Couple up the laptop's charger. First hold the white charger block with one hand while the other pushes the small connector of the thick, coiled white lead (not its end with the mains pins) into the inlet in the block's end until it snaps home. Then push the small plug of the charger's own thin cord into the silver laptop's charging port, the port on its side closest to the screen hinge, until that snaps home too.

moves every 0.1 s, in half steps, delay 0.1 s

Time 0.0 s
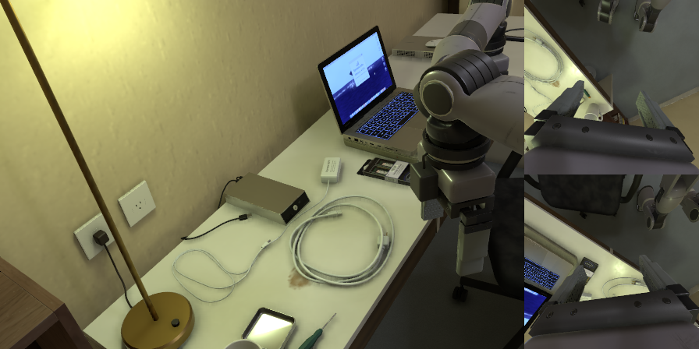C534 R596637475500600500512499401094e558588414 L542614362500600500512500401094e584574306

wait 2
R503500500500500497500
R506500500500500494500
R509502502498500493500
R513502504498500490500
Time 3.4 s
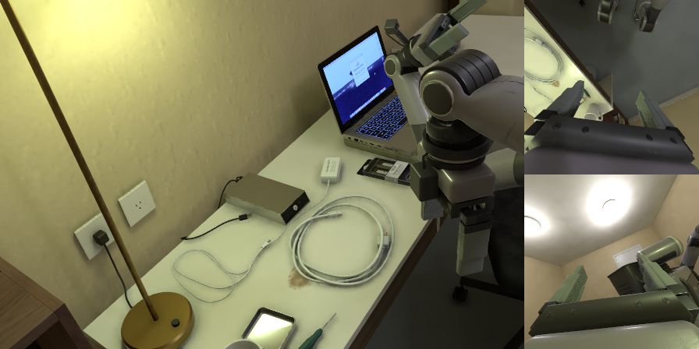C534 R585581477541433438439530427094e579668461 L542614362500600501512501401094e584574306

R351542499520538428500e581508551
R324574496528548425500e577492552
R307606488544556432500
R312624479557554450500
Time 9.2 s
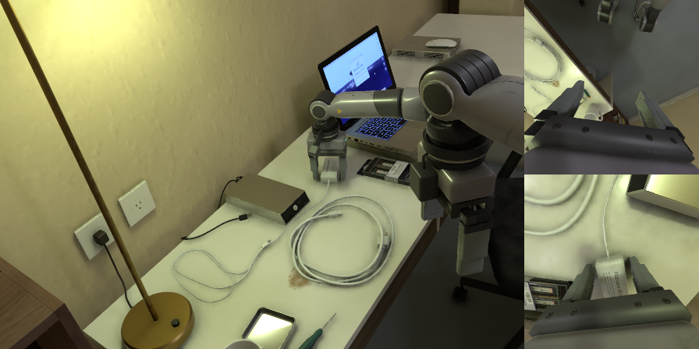C534 R512692514495600501403495524064e578631477 L542614362500600501512500401094e584574306

hold
R500500500500500500490
R500500500500500500490
R500500500500500500490
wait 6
Le486514495
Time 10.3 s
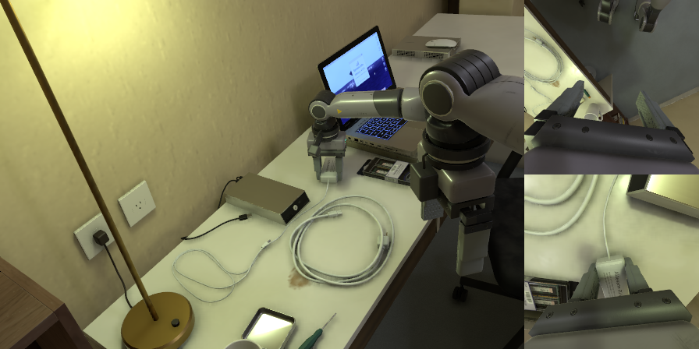C534 R513692514495600501403495524046e578631477 L542614362500600500512500401094e584574306

Le478524491
Le477526492
R500496500 L500502503500500500466e483522492
R500476500 L498512509506496503500e484516485
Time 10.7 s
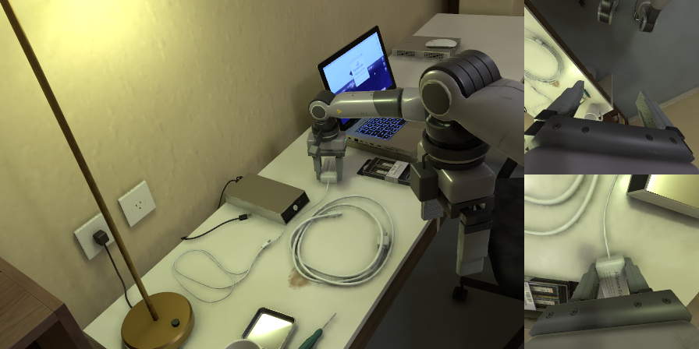C534 R513692514495600501403495524046e578631477 L542614362500600501512501401094e581578305

R500452500 L495522517513490509500
R500428494 L491532524520486513500
R499416483499500499500 L488540530525484515500e486514462
R501420457498502496500e515464511 L487542532526482516500e484518461
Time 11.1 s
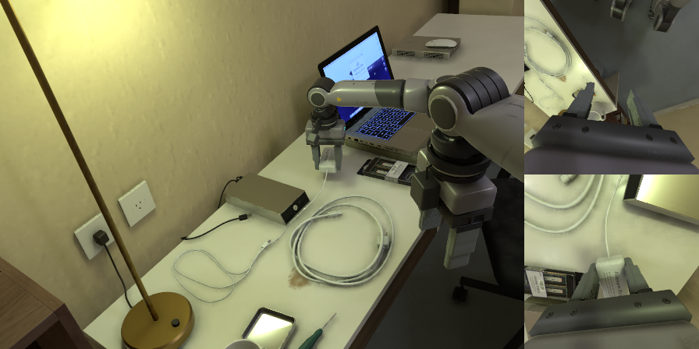C534 R513680513495600501403495524046e579627479 L541619367493599511519512403060e578581300

R500432432498502493500 L487540532526482516500
R504448411497502492500 L489540533526482516500
R503464399495504490500 L487540532526482516500
R501472392495504490500 L487540532525482517500
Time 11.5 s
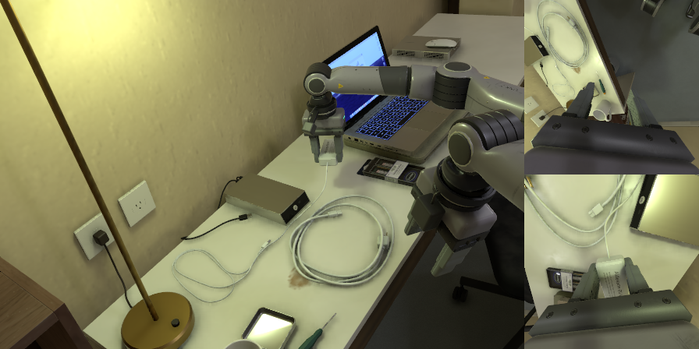C534 R513667498499600499403500526046e583621481 L538628374479594528530533410060e575584293

R500476391495504490500 L487538532525482517500
R500482391495504490500 L489538533526482516500
R500488388493504490500 L487538532528482517500
R501492387494504492500 L487538529528480517500
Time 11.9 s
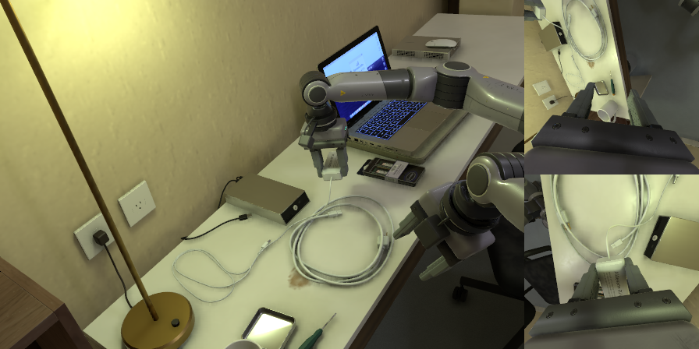C534 R514663475506600496405507529046e582621480 L535636381463584540536553423060e575585290

R501496390495504490500 L488536530526480516500
R501500390495504490500 L488536530526482516500e505490527
R501504390495504490500 L487538529526482516500
R503502391495504490500e463494469 L488536527525482517500
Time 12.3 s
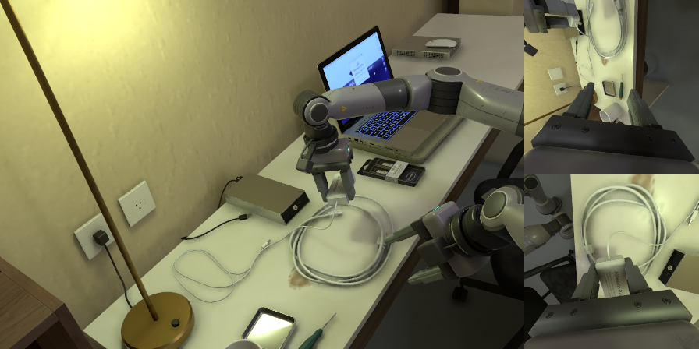C534 R514662451513599492406515532046e576621476 L533645387447570549538571440060e575584293

R501502390495504490500 L490538529526482516500
R500502391495504490500 L488536530526482516500
R500502391495504490500 L487534529528482517500
R501502390494504492500 L487534529528482517500
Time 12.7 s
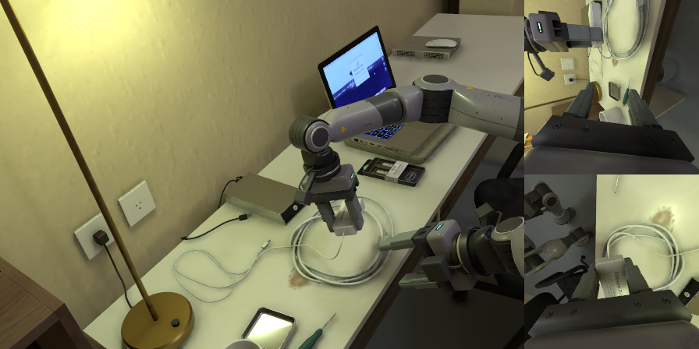C534 R515663427520597488409523534046e568620469 L530653393434553552536584459060e571592298

R501502390494504492500 L490532526526482516500e480572533
R501502390497504492500 L492526523522484515500e489556533
R502500395497504492500 L495518514515490511500
R501500414495502493500 L497510506507494507500
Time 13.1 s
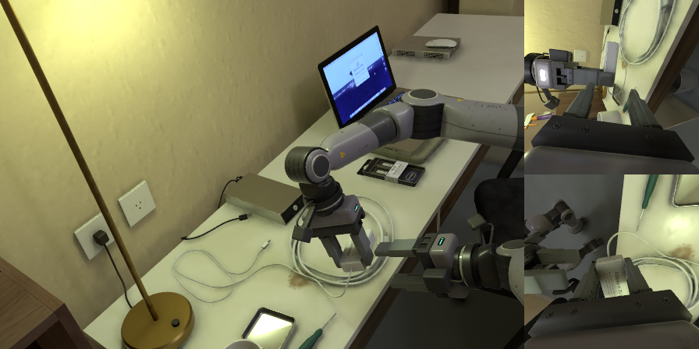C534 R515664403526595484411530535046e559621457 L528659398422537552530593479060e566607305

R500502438497502494500
R500500467 L500500503500500500500
L500500500
hold
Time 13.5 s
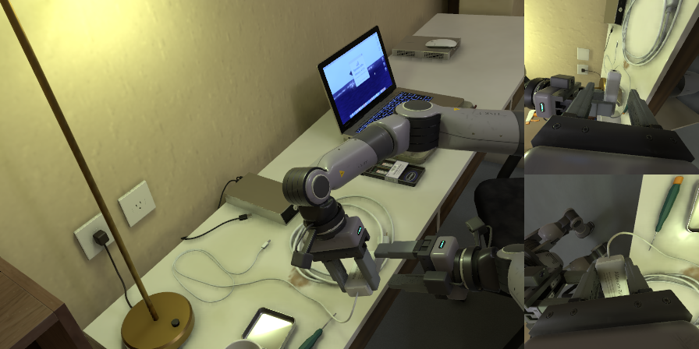C534 R516664392529594482413534536046e554622448 L528660399421534551529594481060e566610307

hold
R500500500
Le497512494
Le492530488
L500500500500500500486e491540483
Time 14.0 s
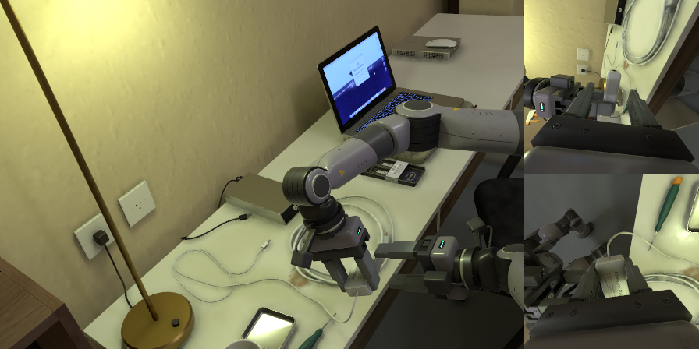C534 R516664392529594482413534536046e554622449 L528660399421534551529594481060e566611306

L493504507501500499500e496530496
Re501494501 L484510518e499524510
L471514528501500499500e502518524
L463518534504498498500
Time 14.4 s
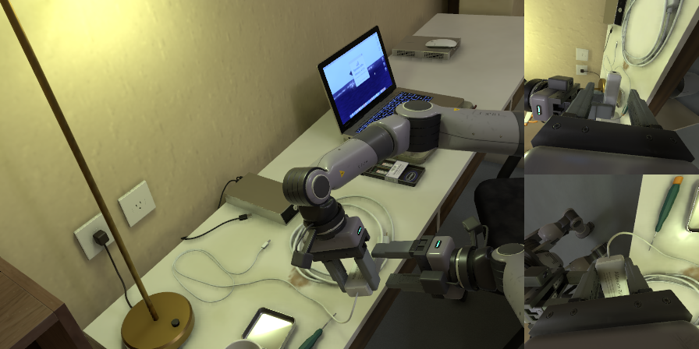C534 R516664392529594482413534536046e554622449 L526661401421535551529594482060e565617305

L460520534
L462518530e505528527
L473512521e503524517
L488506510e502514507
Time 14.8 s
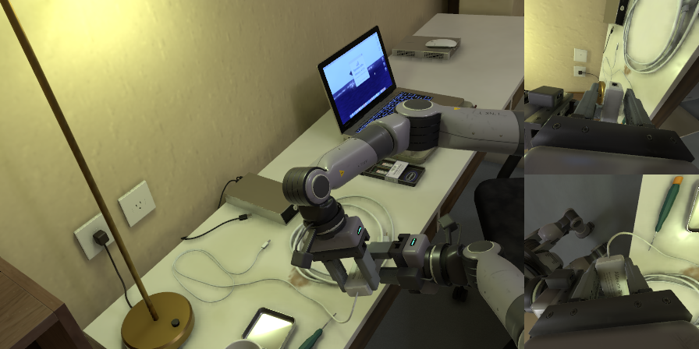C534 R516664392529594482413534536046e554622449 L518665408421534551530594484046e566623312

L497500503e500504500
hold
hold
hold
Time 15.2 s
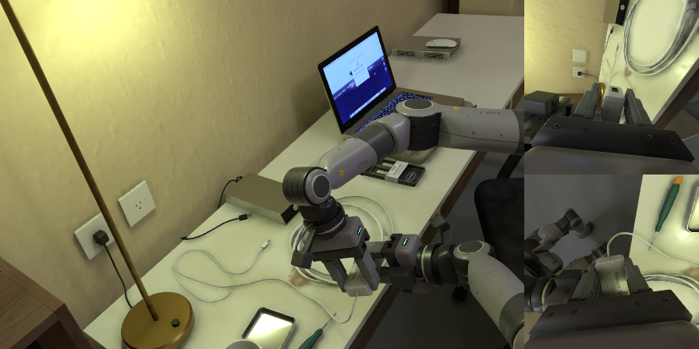C534 R516664392529594482413534536046e554621449 L516666409421534551530594484046e566625313

L501500499500500500460
L500500500500500500460
L500500500500500500460
hold
L500498500500500500468
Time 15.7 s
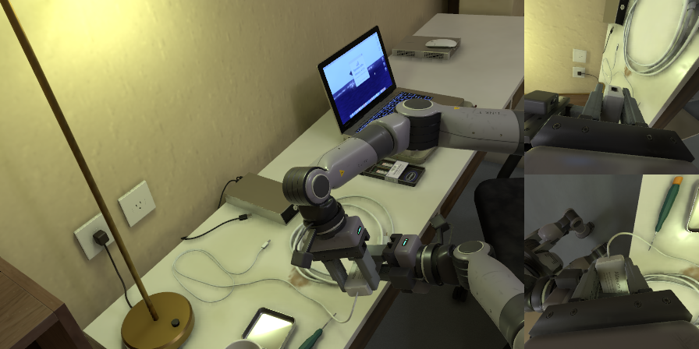C534 R516664392529594482413533536046e554621449 L516666409421534551530594484032e566625313

L500498500
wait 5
R500500500499500499513
hold
hold
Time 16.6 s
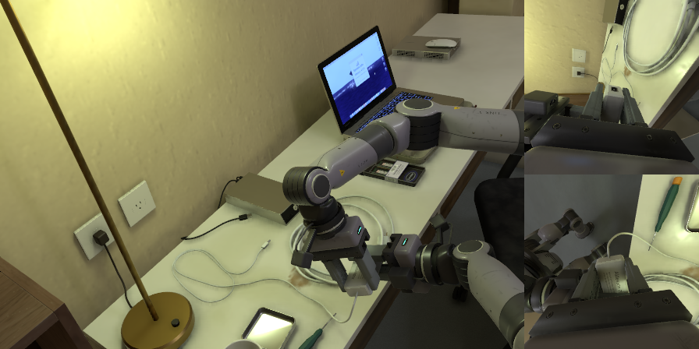C534 R515664392529594482413533536046e554621449 L516666409421535551531594483032e566624313

hold
R501500499500500500500
hold
hold
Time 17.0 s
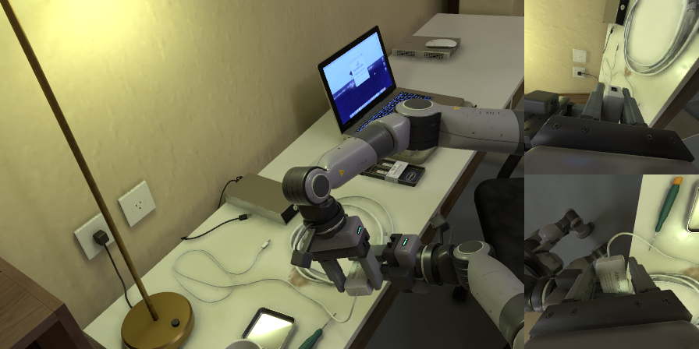C534 R516664392529594481413534536059e554621449 L516666409421534551530594484031e566625313

hold
R495480506
R488458510
R481440523501504501500
R479438538504510501500
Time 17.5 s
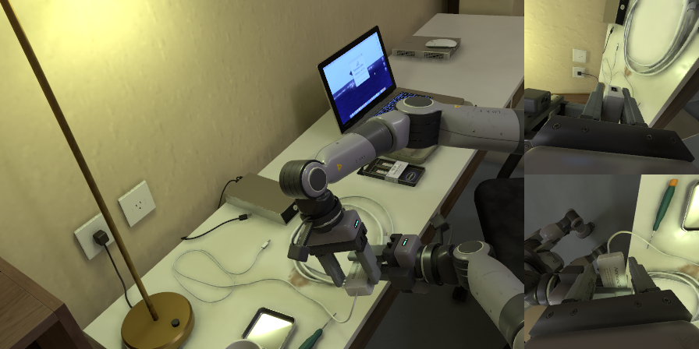C534 R514658394528594481413533536059e554618448 L516666409421534551531594484031e566625313

R484456561506518503500e518460525
R490482581509526505500
R495500594510532507500
R497506595512534505500
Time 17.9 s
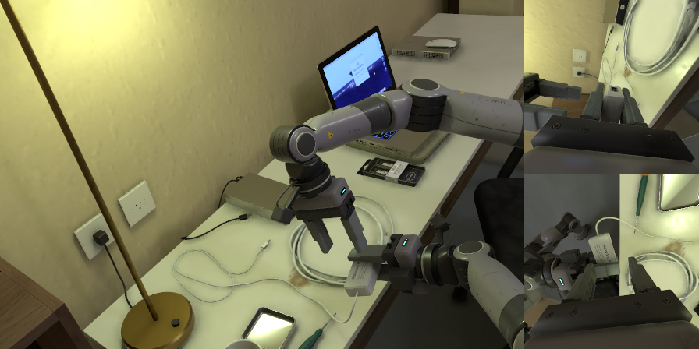C534 R511651405524595482417530548059e558613453 L516666409421535551531594484031e566625313

R498510593512532505500
R498512593512532505500
R497518595512534505500
R497526592513532507500
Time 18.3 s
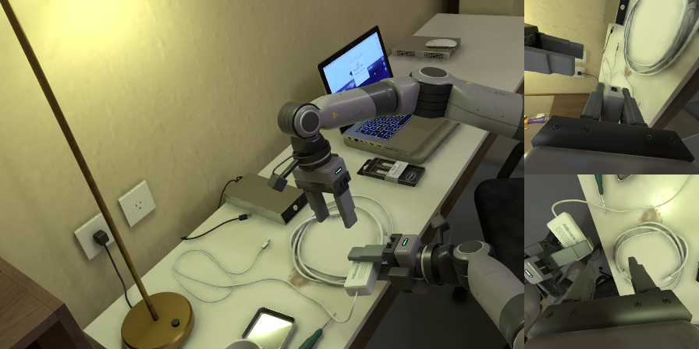C534 R510653426516598484431522569059e565614465 L516666409421534551531594484031e566625313

R498534591512532505500
R499542589512530505500
R498548585512530505500
R497552579510528504500e529510524
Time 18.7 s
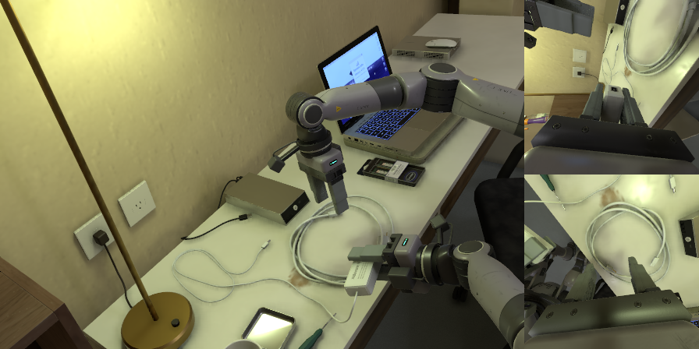C534 R509660446509599489449513585059e573617473 L516666409421534551531594484031e566625313

R499558575509526505500
R499558575509524505500
R500560576510526504500
R499556572510526504500
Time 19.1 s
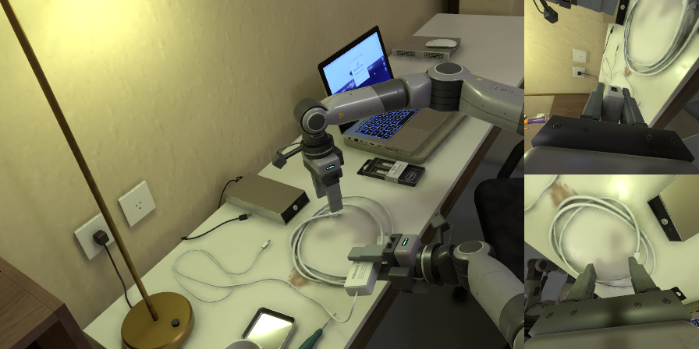C534 R509672462504600495467506594059e578620477 L516666409421534551531594484031e566625313

R500546559509520505500
R500532541504514504500
R501518523503508503500
hold
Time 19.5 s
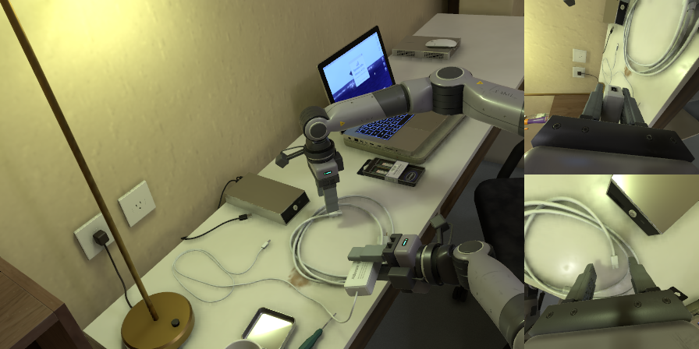C534 R508682475500600499481501598059e580623479 L516666409421535551531594484031e566625313

hold
hold
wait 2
R503508500500500500463
R507518498500502500500
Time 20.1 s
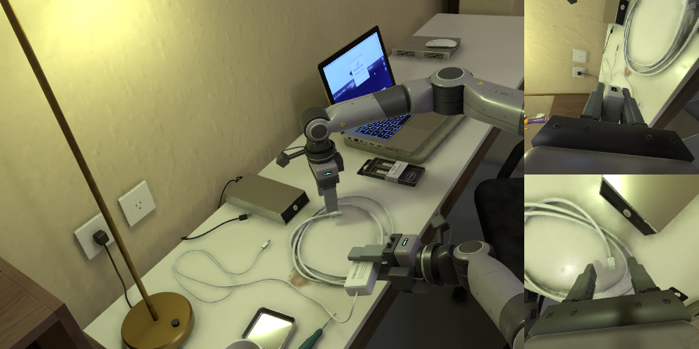C534 R508682476500600500483500598059e580623480 L516666409421534551531594484031e566625313

R510528498500504500500
R510532498500504500500
R507532501
R504526501500502500500
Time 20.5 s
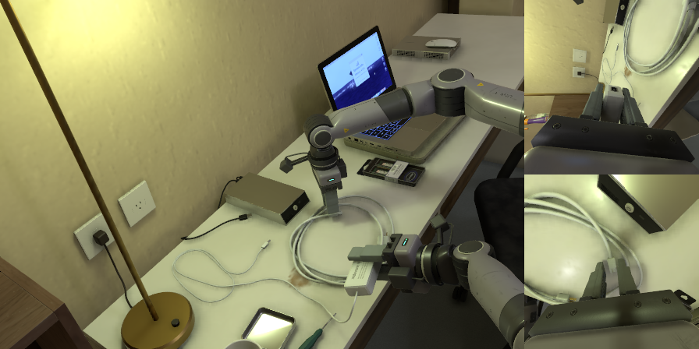C534 R510688475500600500485500599022e582625480 L516666409421534551531594484031e566625313

R497520500
R493518499
R490512499
R491504498
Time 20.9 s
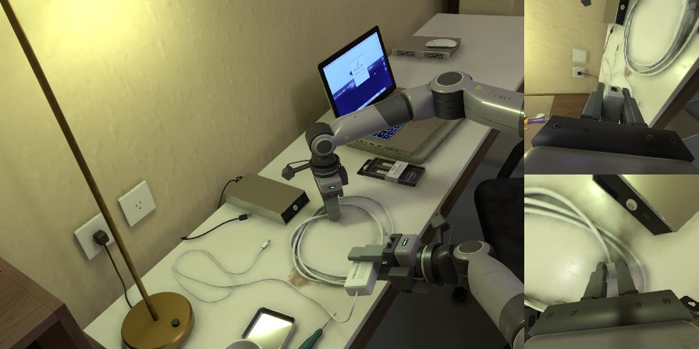C534 R510693476500600500486500599021e581626480 L516666409421534551531594484031e566625313

R494502497
hold
hold
R500500500500500500478
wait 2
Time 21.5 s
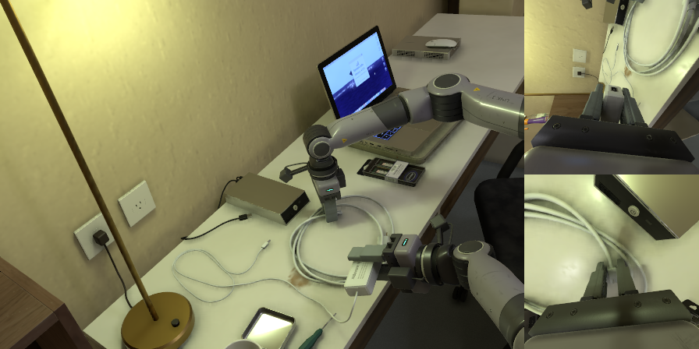C534 R508693475500600500486500599022e580627479 L516666409421534551531594484031e566625313

hold
R501502501
hold
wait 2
R501484501
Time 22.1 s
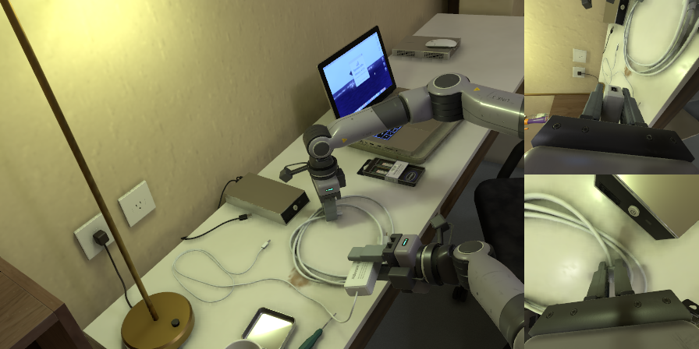C534 R508693475500600500485500599015e580627479 L516666409421534551531594484031e566625313

R501464499501504499500
R504448490503514497500
R509444481504526496500
R513454477505534494500
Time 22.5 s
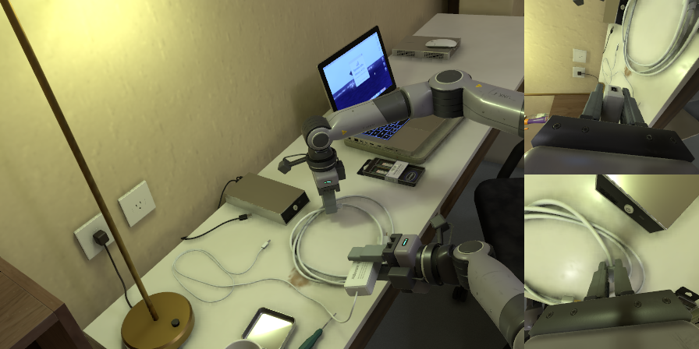C534 R509685474501600501492499600015e580625479 L516666409421534551531594484031e566625313

R513466474504536493500
R514476473504536493500
R514478473505538494500
R514480473505538494500
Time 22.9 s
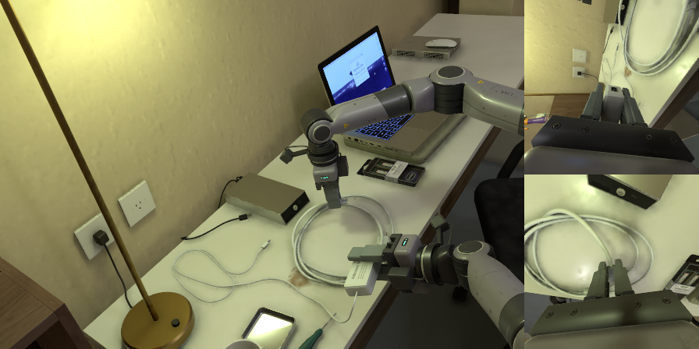C534 R512678469506600503519496598015e580622479 L516666409421534551531594484031e566625313

R514480473504536493500
R516482474505536491500
R516482474507538493500
R514482473505538494500
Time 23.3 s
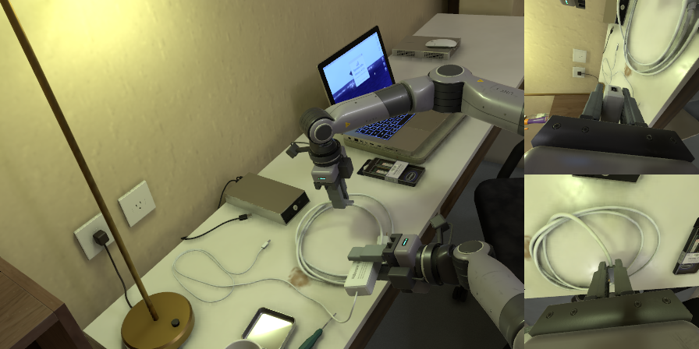C534 R516674463512599504545491589015e579621479 L516666409421534551531594484031e566625313

R514484473504536493500
R514486473504536493500
R514486473505538494500
R514486473505538494500
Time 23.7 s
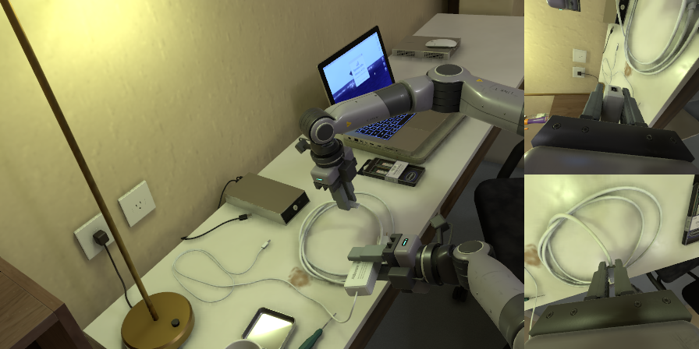C534 R519671457518598502567486573015e578620478 L516666409421535551531594484031e566625313

R514486473505536494500
R514488473505536491500
R514490473507538493500
R514492473505538494500
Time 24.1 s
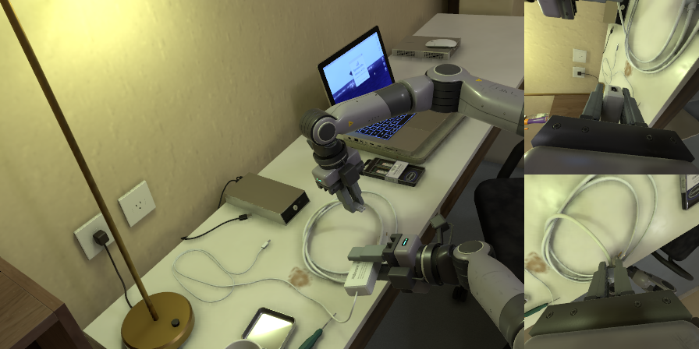C534 R522669451524597500583480552015e577620477 L516666409421534551531594484031e566625313

R514492473505536494500
R514492473504536493500e497494497
R514492470504538493500e497492497
R516494471505538494500e499492499
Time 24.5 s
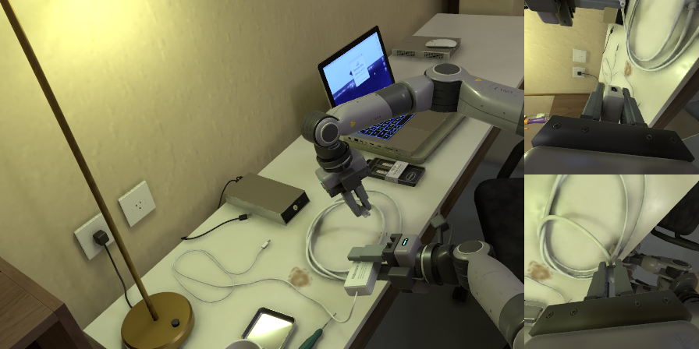C534 R525667445528596496593474526015e576619476 L516666409421534551531594484031e566625313

R514496473505536494500
R513496471505536494500
R512496470505538494500
R511496467504538493500
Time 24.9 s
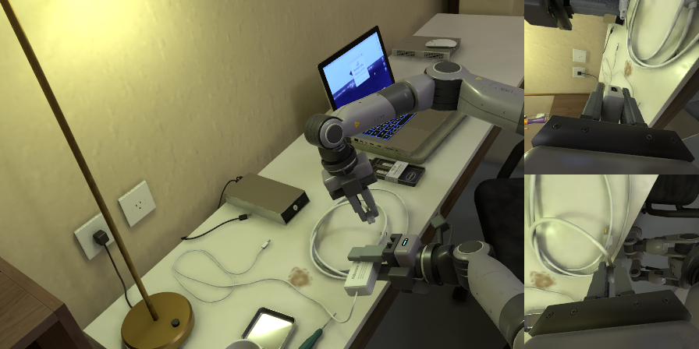C534 R528666439530595491595470499015e576618476 L516666409421535551531594484031e566625313

R510496463504536493500
R505496453505536494500
R501496446505536494500
R492498444504526496500
